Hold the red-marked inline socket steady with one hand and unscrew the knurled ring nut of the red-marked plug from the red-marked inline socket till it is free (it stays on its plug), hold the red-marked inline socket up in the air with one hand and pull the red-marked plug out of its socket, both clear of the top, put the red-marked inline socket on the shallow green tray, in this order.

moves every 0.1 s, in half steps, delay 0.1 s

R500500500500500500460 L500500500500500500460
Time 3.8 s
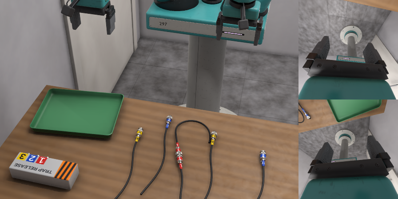C541 R461664521500600500404500529094 L562673517500600500405500531094

R504502495499500494460 L489508488500498500460
R510508488497500486460 L472518465500494500460
R515514481492498477460 L455530445500488500500
R520514478491498471460 L444538433500486500460
R521516475492498468467 L435542426500486500460
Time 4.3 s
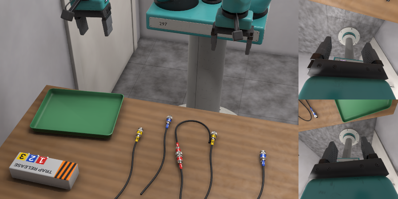C541 R465667518516599496405517528056 L554679507500600500403500523075

R522516473491498466500 L433542422500486500460
R523516474489498467500 L434540424498484501500
R523516474491500466500 L435544421500484500500
R523514474491500466500 L435544421500486500500
R521514475491498466500 L436542423498486501500
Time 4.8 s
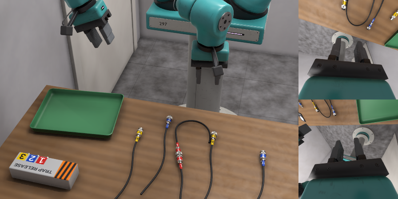C541 R471671511545588488415547524032 L536690485500600501400500509035

R519514476491498466500 L435540426498486501500
R519514476490498469500 L439540428500486500500
R519512476490498469500 L444546433498486501500
R520512478492498468500 L455556442497490499500
R516512480491500471500 L469560451499494498500
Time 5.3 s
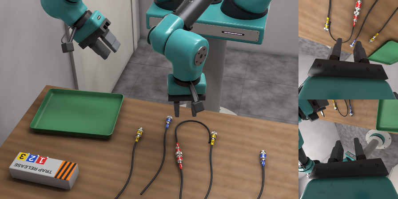C541 R477674504570570482433572518032 L520702467500600500400500497035

R513510482493500474500 L483556468500496500500
R512506484496498480500 L496546484
R509504491497498486500 L500528491498500501500
L501512497
R500500500
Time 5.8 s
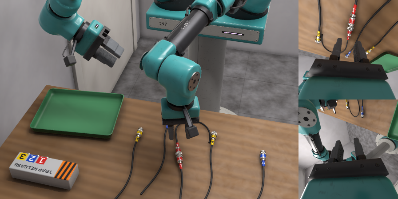C541 R479676501580557480445582514032 L518713462500600500400500495035

hold
hold
L499504498
L497530495
L497556490
L498558492
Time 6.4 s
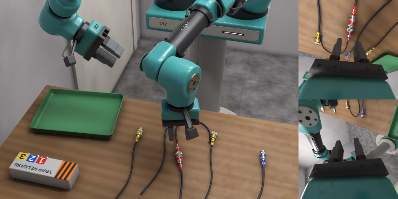C541 R479676501580557480445582514032 L518717462500600500400500495035

L498544496
L499532498
L500526500
hold
hold
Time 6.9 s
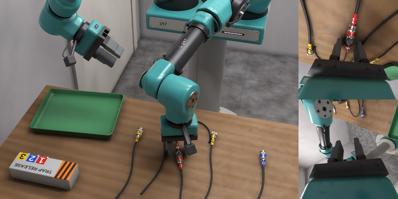C541 R479676501580557480445582514032 L518727461500600500400500495035

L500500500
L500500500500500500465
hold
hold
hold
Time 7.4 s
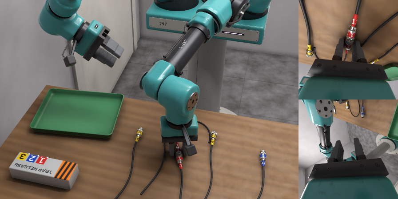C541 R479676501580557480445582514032 L518727461500600500400500495018

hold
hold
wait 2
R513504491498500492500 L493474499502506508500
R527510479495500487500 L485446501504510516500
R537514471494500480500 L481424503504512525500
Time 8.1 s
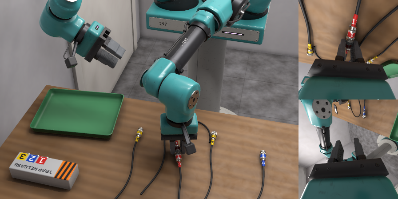C541 R482677499583553480449585513032 L516721461494600501400494499018

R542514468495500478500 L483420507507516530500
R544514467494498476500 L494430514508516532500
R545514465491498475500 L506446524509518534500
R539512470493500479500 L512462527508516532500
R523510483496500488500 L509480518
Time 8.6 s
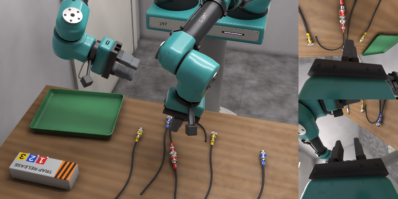C541 R493681490592533478468594507032 L515705465467594511407466513000

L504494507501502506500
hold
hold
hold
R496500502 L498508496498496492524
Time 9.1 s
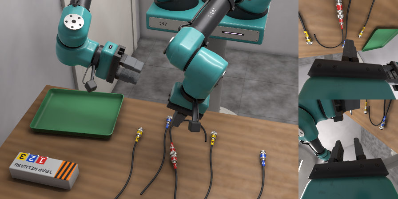C541 R494681489592531478469595506032 L516704466464593511408463514000

R490500503 L495516491496492484500
R486500503 L493524488494488476500
R485500506 L495528487494486472500
R485500506 L493530488494484472500
R484500504 L494530485494484472500
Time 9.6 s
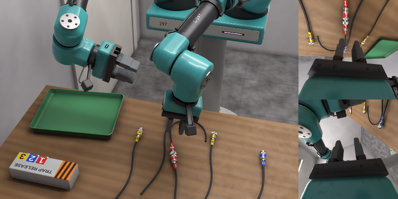C541 R491681491592531478469595506032 L515710463484599504401484504024

R486500503 L495524487495488473500
R488500504 L494520489496490480500
L497512495498494488500
R498500501 L501506497499498494500
hold
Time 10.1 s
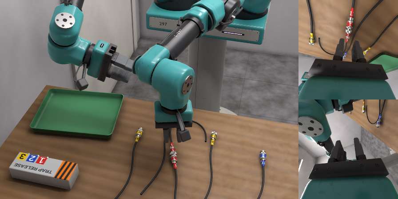C541 R489681491592531478469595506032 L514714461500600500400500496024

L500502500
hold
hold
L500526500500498500500
L502550499
L502554499
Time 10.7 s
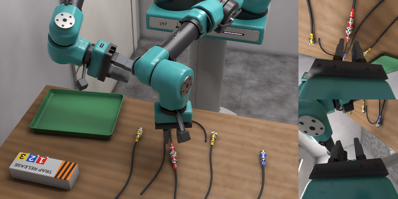C541 R488681491592531478469595506032 L514718461500600500400500495024

R500500500 L502538499
L500528500
L500520500
L498510501
hold
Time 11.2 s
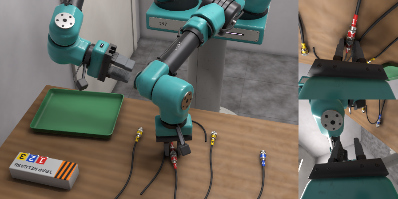C541 R488681491592531478469595506032 L514727461500600500400500495024

L500502500
L500502500500500500476
hold
hold
hold
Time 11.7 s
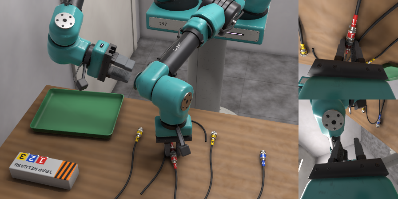C541 R488681491592531478469595506032 L514727461500600500400500495018

hold
hold
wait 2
R510502493498500496500 L500474500502504508500
R520504487498500492500 L498444501504508516500
R529508482498500488500 L499420503504512525500
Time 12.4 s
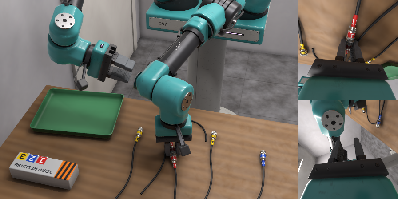C541 R490681490593529478471596506032 L514723461496600501400496497017

R530508479497500486500 L498418510507516530500
R533510478497498486500 L507426517506518533500
R533508478494498485500 L512446523507518535500
R535510477494500485500 L517458527507518535500
R535508477497500486500 L519462531509518534500
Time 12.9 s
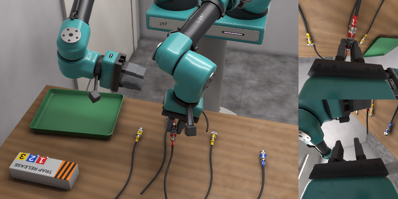C541 R498684484596516478484599502032 L515706465469594510406468511017

R533508478497500486500 L519464531509518534500
R533510478496500484500 L520466533509518534500
R533508478496500484500 L520464533507518535500
R532508479497500486500 L521464532507518535500
R532508479495500487500 L521464532509518534500
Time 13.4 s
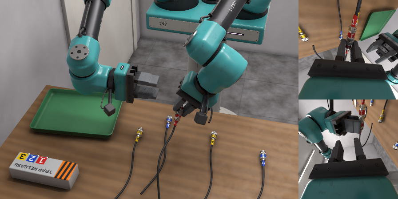C541 R508686478598502478498600499032 L520696474444579523424439523017

R528508480495500487500 L520466533508518532500
R522506486497500490500 L519470526506516528500
R517504489498500492500 L516476521506512524500
R510502493 L509484513504508516500
hold
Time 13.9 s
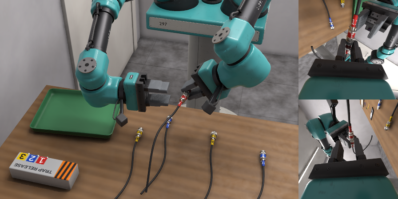C541 R514687474597492478507600496032 L525688481430561536445421528017

L501500502
R500500500
hold
L500500500
hold
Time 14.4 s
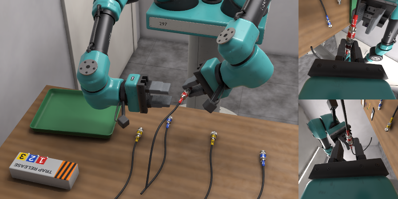C541 R514687474597492478507600496032 L525688482429560537447420528017

hold
hold
hold
R526500489502498499500
R547500477
R545500478
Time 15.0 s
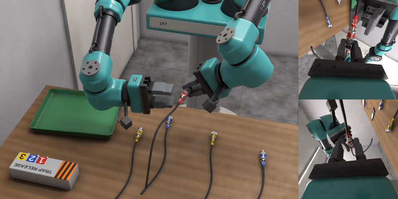C541 R520688471597492479508600497032 L525688481429560537447420528017

R526498486
R516498492499500498500
R505500497
R498500501500500500500
R498500501500500500468
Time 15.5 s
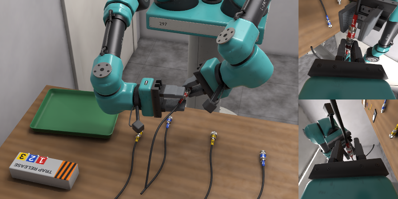C541 R523687470597491479508600497032 L525688482429560537447420528017

hold
hold
hold
hold
hold
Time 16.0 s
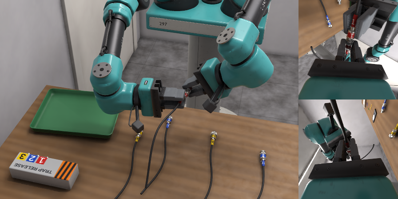C541 R523687470597491479508600496014 L525688482429560537447420528017

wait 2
L498500501508500514500
L498498501515500528500
L500498500518500534500
R500498500 L498496501517500532500
L498498501517500532500
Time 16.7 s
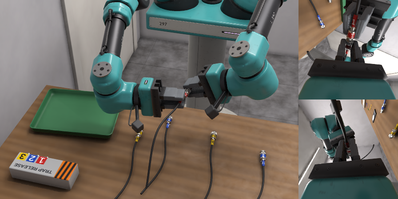C541 R523687469597492479508600497014 L525688482418538543466408518017

L500496500516500534500
L500498500516500534500
L500498500516500530500
L500498500510500519500
hold
